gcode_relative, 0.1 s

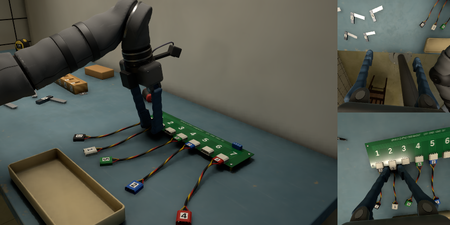R 663 -277 31, 18 -6 -98, -27 -96 0, 25. L 490 46 253, 0 0 -100, -38 -92 0, 124. Camera 121 -682 359, 77 50 -40, 55 -84 0

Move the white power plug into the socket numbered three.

T1 G91 G1 X0.0 Y0.2 Z-1.3
